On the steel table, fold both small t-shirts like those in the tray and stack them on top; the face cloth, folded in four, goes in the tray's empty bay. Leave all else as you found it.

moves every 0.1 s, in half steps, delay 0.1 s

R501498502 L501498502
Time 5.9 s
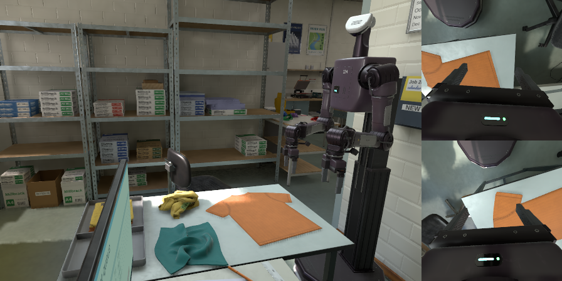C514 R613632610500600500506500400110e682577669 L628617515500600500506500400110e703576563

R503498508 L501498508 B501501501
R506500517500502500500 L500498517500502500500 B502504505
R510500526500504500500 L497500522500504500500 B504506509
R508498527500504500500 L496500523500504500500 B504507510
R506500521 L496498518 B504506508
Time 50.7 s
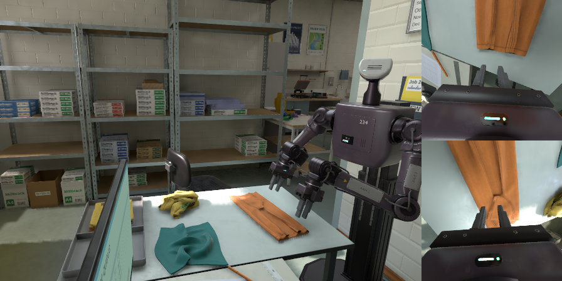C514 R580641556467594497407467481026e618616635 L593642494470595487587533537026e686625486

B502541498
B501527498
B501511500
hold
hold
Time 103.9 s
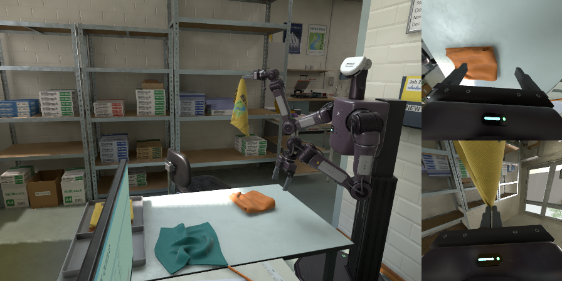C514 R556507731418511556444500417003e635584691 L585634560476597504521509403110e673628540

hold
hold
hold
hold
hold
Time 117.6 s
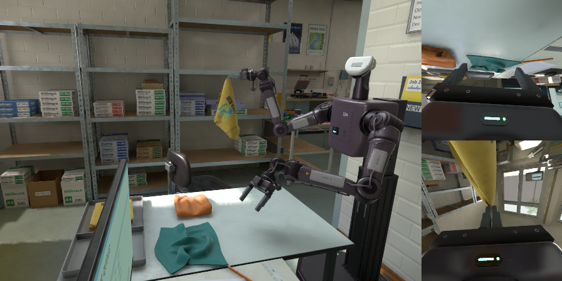C514 R523507681405511529471500404003e611584667 L546641511441571462548494413110e662612496

L503498501 B496501549
B497500536
B499500520
hold
hold
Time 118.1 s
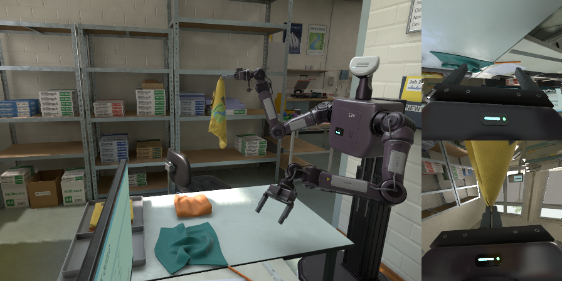C514 R515507660402511518482500402003e604584656 L558641493445571456558494419110e674612492

hold
hold
hold
hold
hold
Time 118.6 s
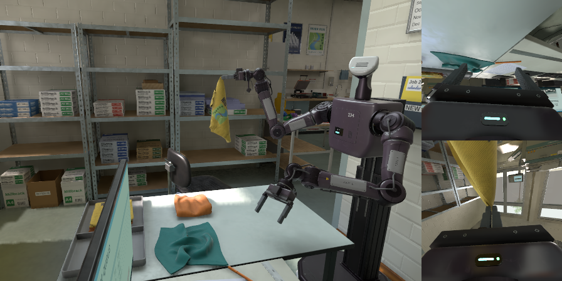C514 R515507660402511518482500402003e604584656 L557641494445571455558494419110e674612492

hold
hold
hold
hold
hold
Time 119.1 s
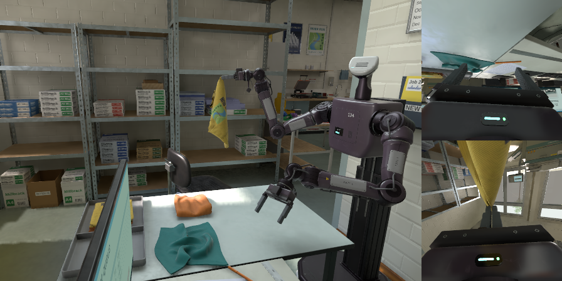C514 R515507660402511518482500402003e604584656 L557641494445571455558494419110e674612492

hold
R504494499 L502494499
R504482499e501484502 L502484499e495486504
R504468499e501470502 L503470501e497468503
R504456501e500460500 L504458501e496458501
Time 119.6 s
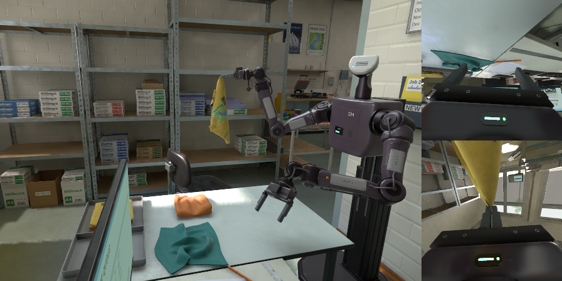C514 R515505660402511518482500402003e604583656 L557638494445571455558494419110e674610492

R504450501e497452499 L504450499e494458502
R504446499e496450499 L501448497e493460505
R504452499e498454501 L502454499e495460504
R504458499e501460502 L502458499e495460504
R504460499e501462502 L502460499e495460504
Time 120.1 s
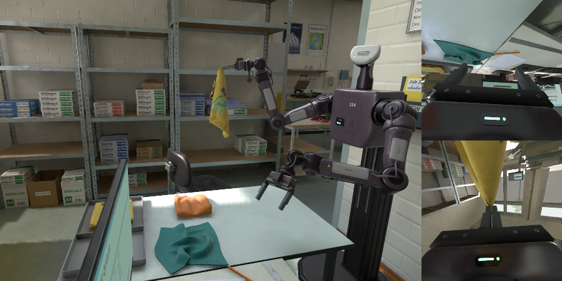C514 R515491660402511518482500402003e603568656 L557624494445571455558494419110e674597492

R504460499e501460502 L503460501e495460504
R504456501e500458500 L504456501e496458501
R504454501e500456500 L504456499e496458501
R504458499e501458502 L502458499e495460504
R504460499e501460502 L502460499e495460504
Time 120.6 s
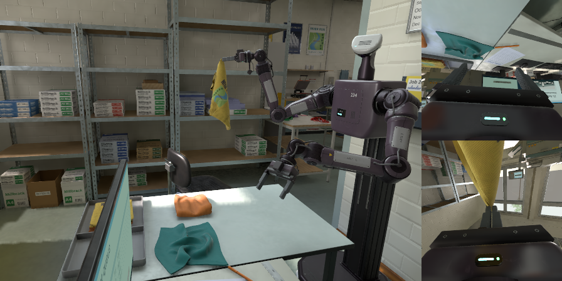C514 R515479660402511518482500402003e603557656 L557613494445571455558494419110e674585492

R504460499e500460500 L502460499e494460502
R504464499e503466501 L502466499e496460501
R504476499e505476502 L504478499e497468503
Le497484503
hold
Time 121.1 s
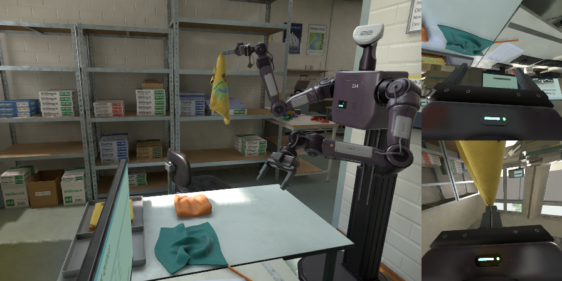C514 R515472660402511518482500402003e604550656 L557606494445571455558494419110e674576492

L502498499
hold
hold
hold
hold
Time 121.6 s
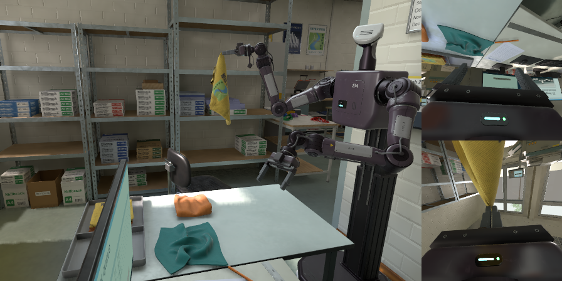C514 R515472660402511518482500402003e604550656 L557606494445571455558494419110e674577492

hold
hold
hold
hold
hold
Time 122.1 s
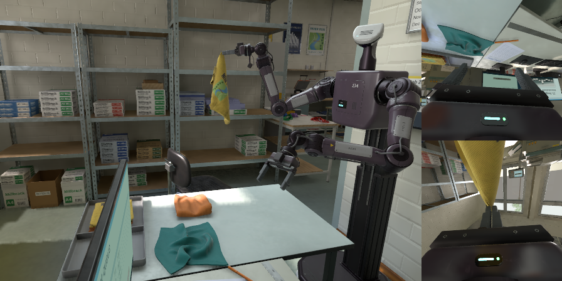C514 R515472660402511518482500402003e604550656 L557606494445571455558494419110e674577492

hold
hold
hold
hold
hold
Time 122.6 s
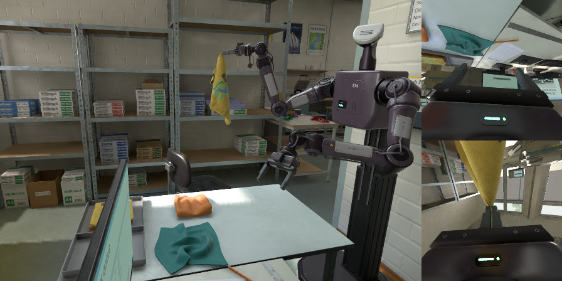C514 R515472660402511518482500402003e604550656 L557606494445571455558494419110e674577492

hold
hold
hold
hold
hold
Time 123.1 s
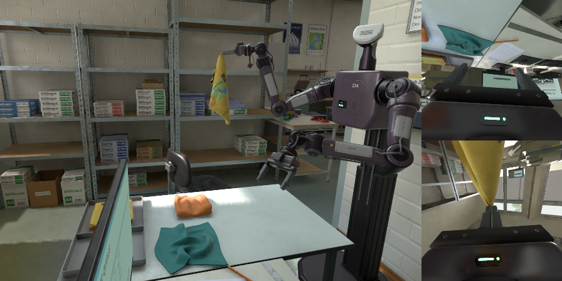C514 R515472660402511518482500402003e604550656 L557606494445571455558494419110e674577492

hold
hold
hold
hold
hold
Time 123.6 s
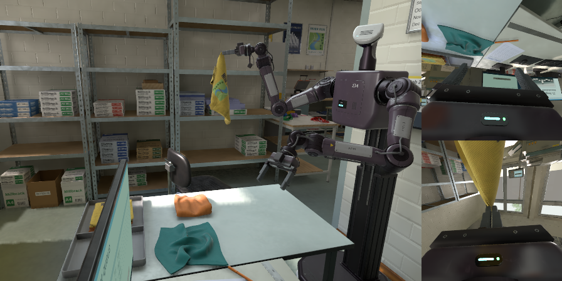C514 R515472660402511518482500402003e604550656 L557606494445571455558494419110e674577492

hold
hold
hold
hold
hold
hold
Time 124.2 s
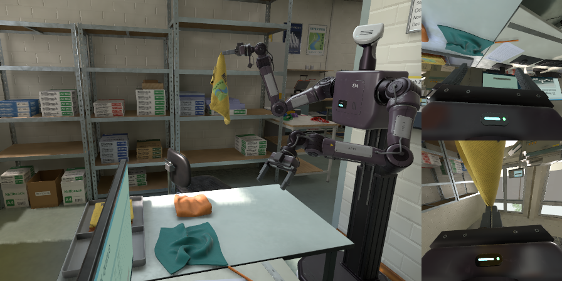C514 R515472660402511518482500402003e604550656 L557606494445571455558494419110e674577492

hold
hold
hold
hold
hold
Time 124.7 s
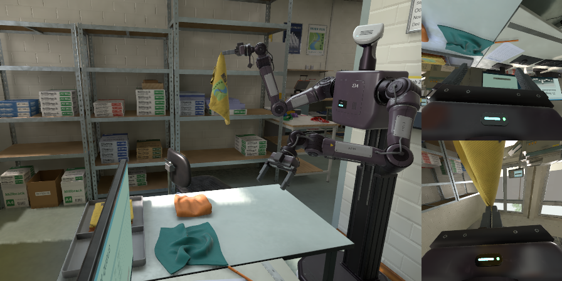C514 R515472660402511518482500402003e604550656 L557606494445571455558494419110e674577492

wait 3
Re502494516
Re501490527
Re501488525
Re501486521
R504496499e501484525
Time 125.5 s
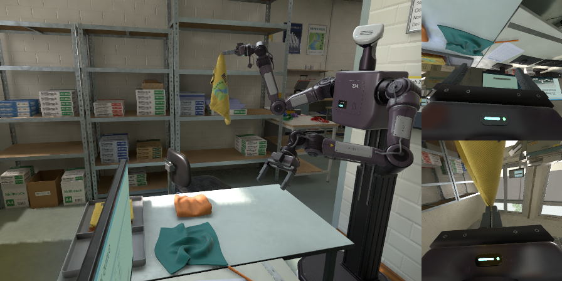C514 R515472660402511518482500402003e604548660 L557606494445571455558494419110e674577492

Re501482527
Re502480529
Re503476531
Re504474535
Re505470538
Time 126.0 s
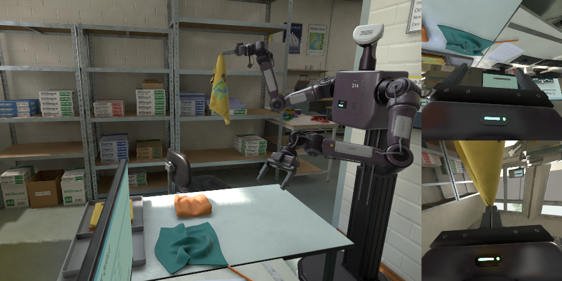C514 R515472660402510518482500402003e605543668 L557606494445571455558494419110e674577492

Re508468540
Re511464541
Re513462542
R506496498e516460543
Re518458544
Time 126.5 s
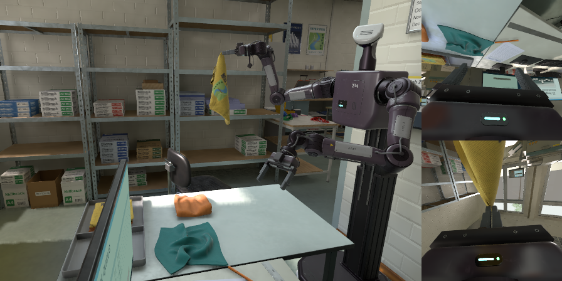C514 R515472660402510518482500402003e609532681 L557606494445571455558494419110e674576492

Re521456546
Re522456537
R506498498500498500500e518468527 L504498499500500500460
R506500494e509484514 L504498499500502500460
R506502487500494500500 L507498495501504502460
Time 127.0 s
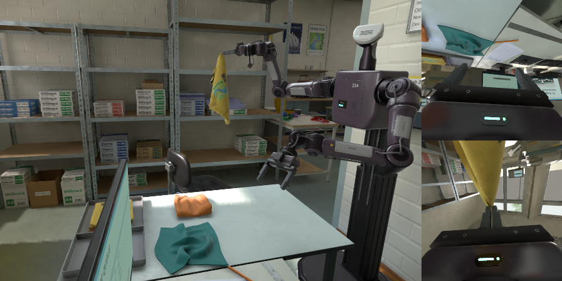C514 R515472660402511518482500402003e613524689 L557606494445571455558493419110e674576492

R508504480500490500500 L509496495499504504500
R512508474500488500500 L512494493499506504500
R516512467500484500500 L516494492499510504464
R517514460502480499500 L520494491499512504500
R519518453502476499500 L523492492500514506500
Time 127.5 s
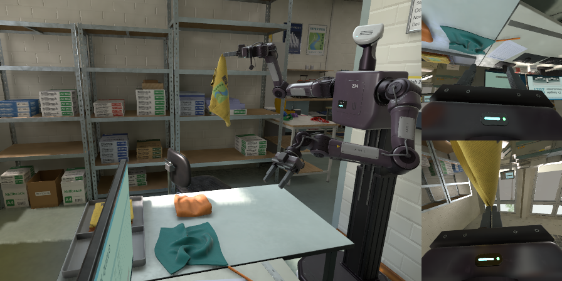C514 R517476653401511504496500400003e616525691 L560604492439569460551495414070e681578490

R520524444500474500500 L526490490501516508500
R522526439500470500500 L528490490499518509500
R526530435499468498500 L529492492499520509500
R529530434499466498500 L530492494499522509500
R529532432502466499500 L530492494499520509500
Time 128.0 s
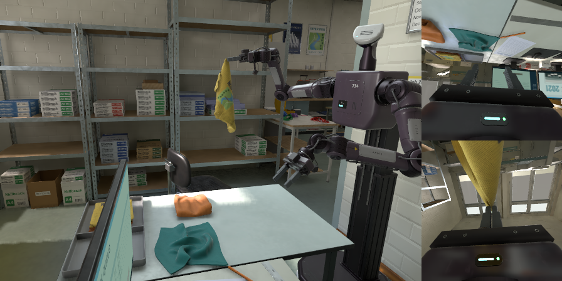C514 R523484636404512476524500403003e620530695 L568602490428563472535498406060e696581490

R529532434500466500500e516516509 L528492496500520511500
R531532433499466498500e513516508 L529494498500520511500
R533532433500466500500 L530494500499520509500
R533534433502466499500 L530494502499520509500
R534534435500466500500 L529496502499522509500
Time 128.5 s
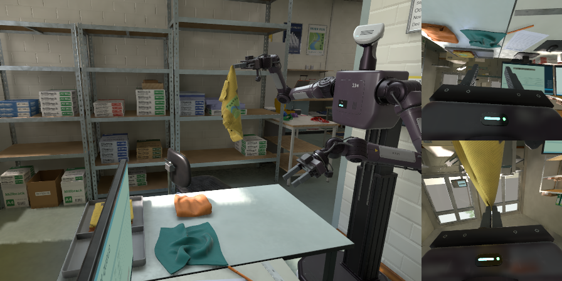C514 R530493619415513450551500414003e623534697 L574601490419556485518500402060e707579488

R536534434500466500500 L529496504501524508500
R537536433502464499500 L529496509502528510500
R539534433502462499500 L529498511503530509500
R540536434502462499500 L530498513503530508500
R541538436504464499500 L529498515503532508500
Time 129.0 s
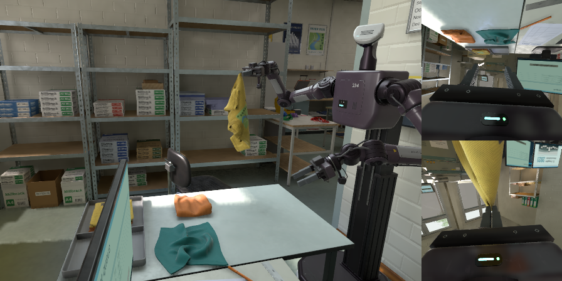C514 R539503600437515424577501436002e623540694 L582600492413549507492502400060e718573484

R543538436503464497500 L530498519503532508500
R543536436502462499500 L531498521503532508500e513474478
R545538437502462499500 L531498521503532508500e507474478
R546538439504464499500 L529498521503532508500
R548538438502464499500 L530498525503532509500
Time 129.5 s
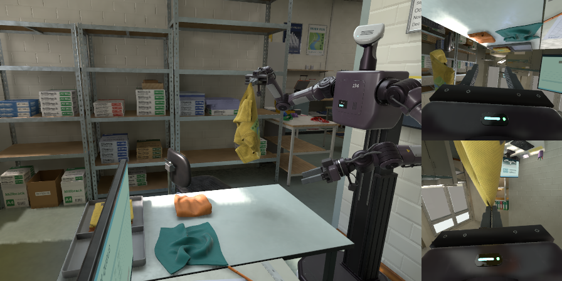C514 R551515580470518406595501470002e618545686 L591600498418542538459502409060e724564477

R545538443502466499500 L529500526503530508500
R541532449502468499500 L526500525502528506500
R537528455502472499500 L523500522502524506500
R533526462502476499500 L522500520502520506500
R528522471502480499500 L519498517502516506500
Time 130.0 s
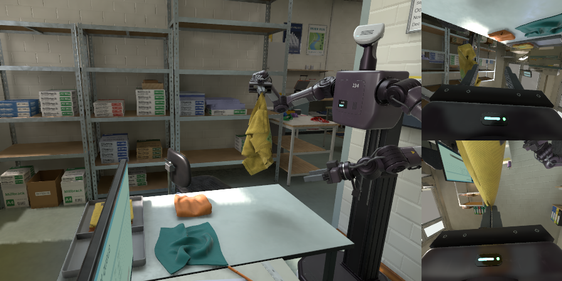C514 R560524567496520402600500496002e613547679 L597600503426537557439501420060e723561475

R522514479502486499500 L514498516501514504500
R518510485500490500500 L511500513501510502500
R512508491500492500500 L507500508501506502500
R508504497 L506498504500504500500
hold
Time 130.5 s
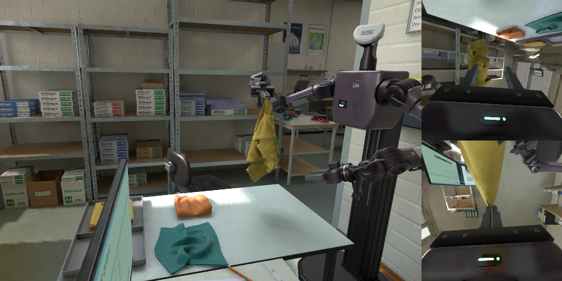C514 R565528561508521402600500508002e610547674 L600600506432534564432501427060e721559473

R503498501 L503498503
hold
hold
hold
hold
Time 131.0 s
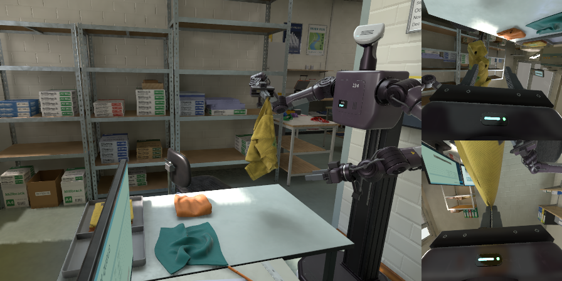C514 R565528561508521402600500508002e610547674 L600600506432534565431501427060e721559473

R502498506 L501498504
hold
hold
hold
hold
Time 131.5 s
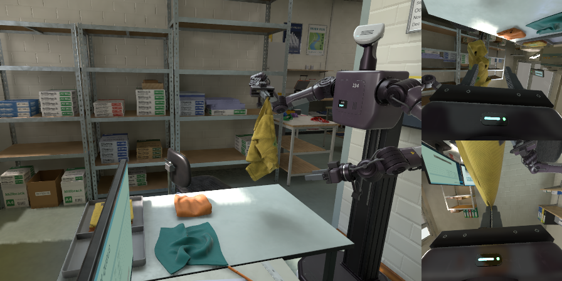C514 R565528561508521402600500508002e610547674 L600600506432534565431501427060e721559473

hold
hold
hold
hold
hold
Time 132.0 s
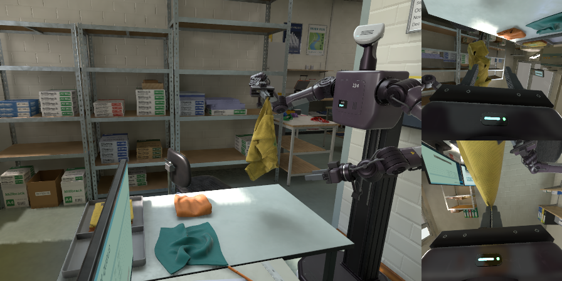C514 R565528561508521402600500508002e610547674 L600600506432534565431501427060e721559473

hold
hold
hold
hold
hold
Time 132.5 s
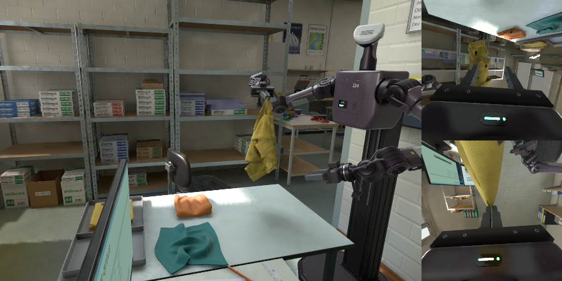C514 R565528561508521402600500508002e610547674 L600600506432534565431501427060e721559473

hold
hold
hold
hold
hold
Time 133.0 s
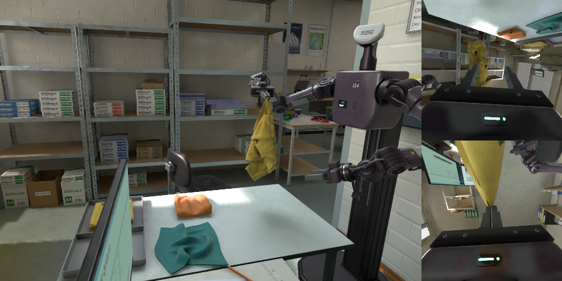C514 R565528561508521402600500508002e610547674 L600600506432534565431501427060e721559473

hold
hold
hold
hold
hold
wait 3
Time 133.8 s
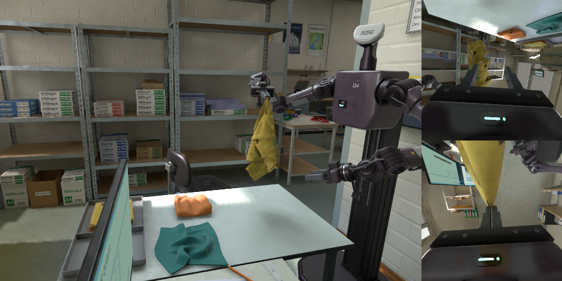C514 R565528561508521402600500508002e610547674 L600600506432534565431501427060e721559473

hold
hold
hold
hold
hold
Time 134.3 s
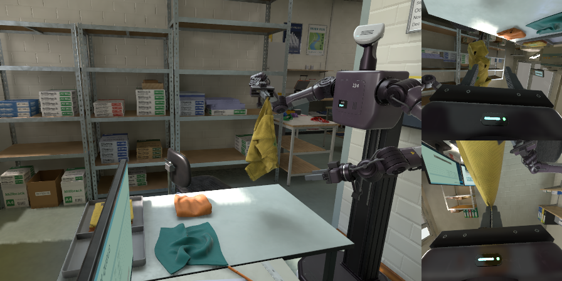C514 R565528561508521402600500508002e610547674 L600600506432534565431501427060e721559473

hold
L503496503498500501490
L502490506501498502500
L502484510501496502500
L502470518501492502500
L502458529501490504500
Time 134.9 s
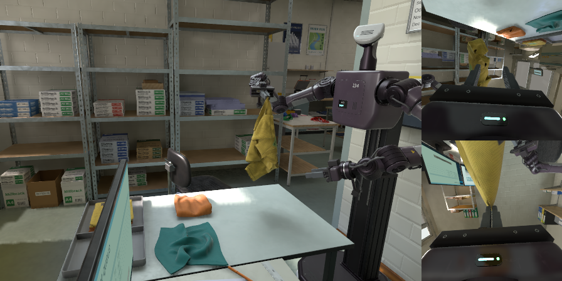C514 R564528561508521402600500508002e610547674 L600597508429533562434500425050e724560474

L500446536501486504500
R501500504 L500440542503484503500
L497442546504482505500
L496446548504482505500
L496448548502482506500
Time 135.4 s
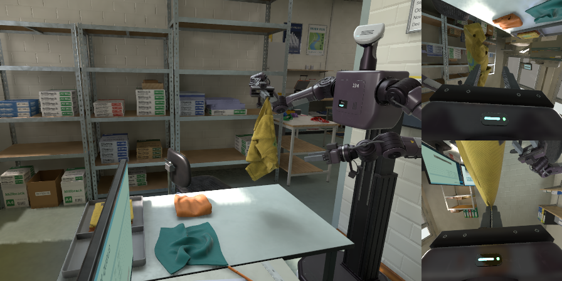C514 R564528562508521402600500508002e610547674 L599582520419529552446500416050e731564481

R503498501 L496454548502482506500
L492460550502480506500
L486462550502478506500
L477466549502476506500
L471470549502476506500
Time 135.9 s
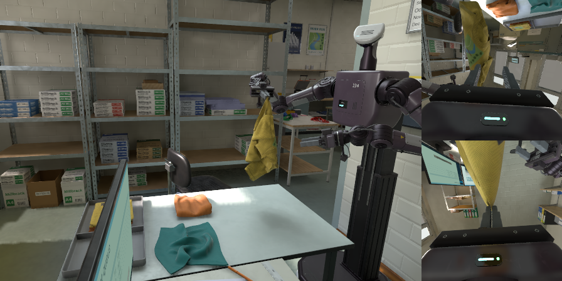C514 R565528562508521402600500508002e610547674 L596572532410524536462500407050e732570489

L469476543502480506500
L473482537501484504500
L484488525501488502500
L493492515501492502500
L498496507
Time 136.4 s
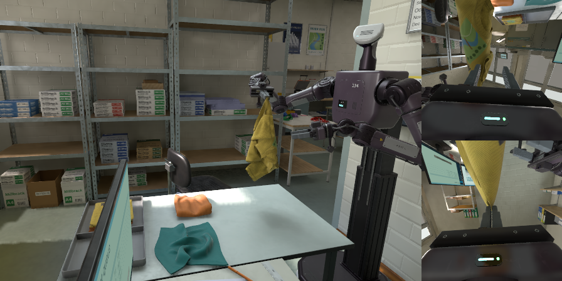C514 R564528562508521402600500508002e610547674 L589567542405521522478500403050e724583503

hold
hold
hold
hold
hold
L503500497
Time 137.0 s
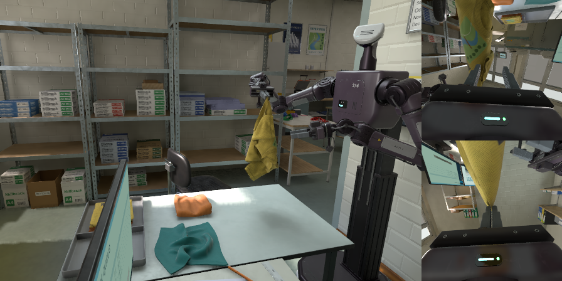C514 R564528562508521402600500508002e610547674 L588567542404521521479500402050e723584505

hold
hold
hold
L503498501
hold
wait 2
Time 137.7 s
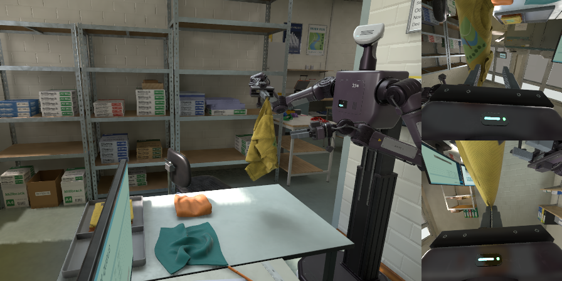C514 R564528562508521402600500508002e610547674 L588567542404521521479500402050e723584505

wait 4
L499498503500498500480
L495496508500494500500
L488496513501490502500
L479494518499488503500
L474494522499484503500
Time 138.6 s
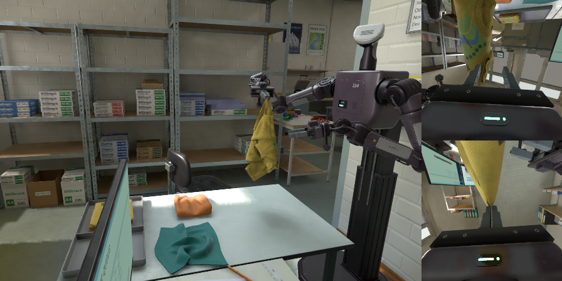C514 R564528562508521402600500508002e610547674 L585566544403520515485500401043e720588513

L471494521501480504500
L473496514501480504500
L473498508499482503500
L473498501499488503500
L474500499
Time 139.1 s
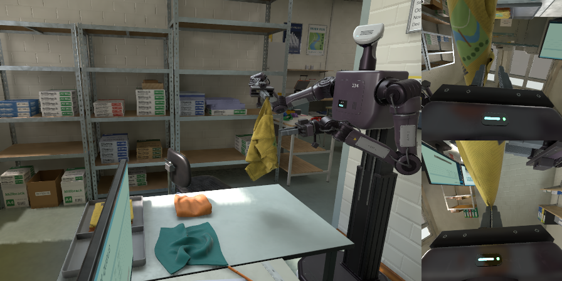C514 R564528562508520402600500508002e610547674 L576565548401517499501500400030e710592528

L473502497
L473504497
L476504498
L480504499
L487504498
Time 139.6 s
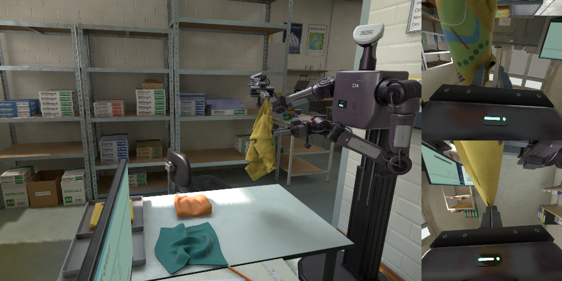C514 R564528562508521402600500508002e610547674 L569567548401517499501500400030e704593529

L495500498
L499500498
hold
hold
hold
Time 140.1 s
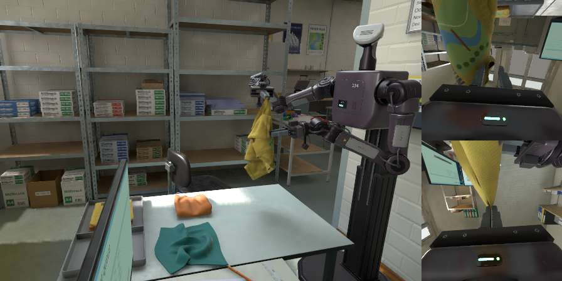C514 R564528562508521402600500508002e610547674 L567567548401517499501500400030e702593529

hold
hold
hold
hold
hold
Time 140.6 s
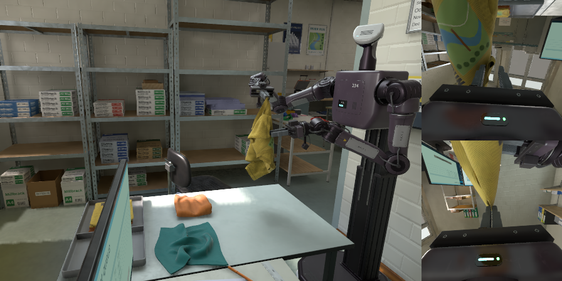C514 R564528562508521402600500508002e610547674 L567567548401517499501500400030e702593529

hold
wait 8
L499500496500500500496
L492500495
L490500495
L490500495
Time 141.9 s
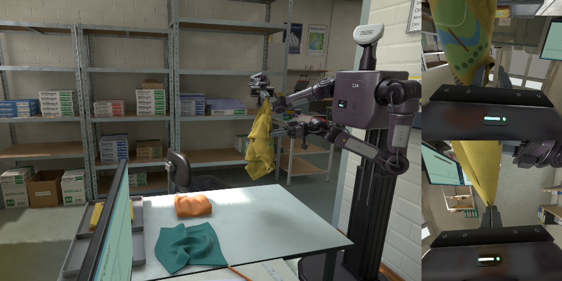C514 R564528562508521402600500508002e610547674 L565567547401517499501500400026e700593529

L495500498500500500496
hold
L504498499500500500496
hold
L504498499500500500496
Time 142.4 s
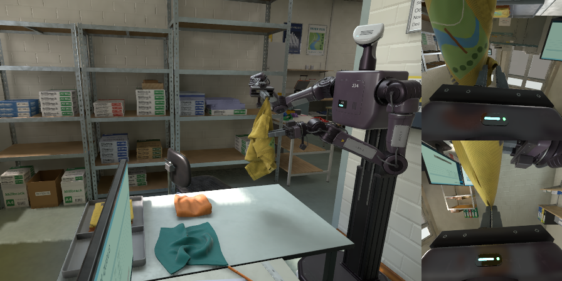C514 R564528562508520402600500508002e610547674 L564568547402517499501500400018e699593529

hold
L504498499500500500496
hold
L504500499500500500497
hold
